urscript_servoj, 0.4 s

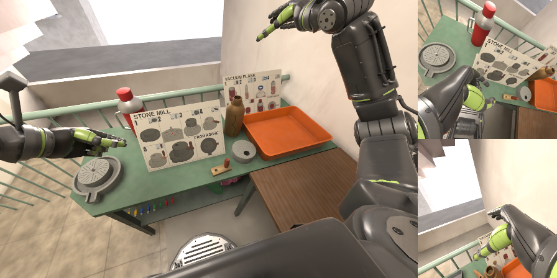R joints 74 59 -32 100 47 -69 82, 606 -351 556, 70 45 -55, 67 -67 31, 96, tips 15 -12 123, 21 106 124, 4 106 125, -13 107 122, -28 104 102. L joints 41 52 -15 132 78 -91 108, 407 152 354, 0 -84 -54, -79 -33 52, 17, tips 15 -25 124, 15 -70 125, 6 -44 74, -10 -40 66, -22 -40 60. Torso joints 447. Base. Head -15 48. Camera 100 -21 654, 64 -17 -75, -26 -97 0
servoj([1.2986, 1.0253, -0.5656, 1.7491, 0.8290, -1.2061, 1.4313]) # right
rq_move(0) # right
set_thumb([0.015, -0.012, 0.123]) # right
set_index([0.021, 0.106, 0.124]) # right
set_middle([0.004, 0.106, 0.125]) # right
set_ring([-0.013, 0.107, 0.122]) # right
set_little([-0.028, 0.104, 0.102]) # right
servoj([0.7189, 0.9098, -0.2544, 2.2959, 1.3696, -1.5869, 1.8857]) # left
rq_move(209) # left
set_thumb([0.015, -0.025, 0.124]) # left
set_index([0.015, -0.070, 0.125]) # left
set_middle([0.006, -0.044, 0.074]) # left
set_ring([-0.010, -0.040, 0.066]) # left
set_little([-0.022, -0.040, 0.060]) # left
set_torso([0.447])
set_base([0.000, 0.000, 0.0000])
set_head([-0.2624, 0.8442])

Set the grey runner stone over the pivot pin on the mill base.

servoj([1.2992, 1.0234, -0.5666, 1.7461, 0.8278, -1.2056, 1.4301]) # right
servoj([0.7204, 0.9085, -0.2564, 2.2934, 1.3683, -1.5873, 1.8850]) # left
set_ring([-0.010, -0.040, 0.065]) # left
set_little([-0.022, -0.040, 0.059]) # left
set_base([-0.026, 0.029, -0.2383])
set_head([-0.2647, 0.8442])
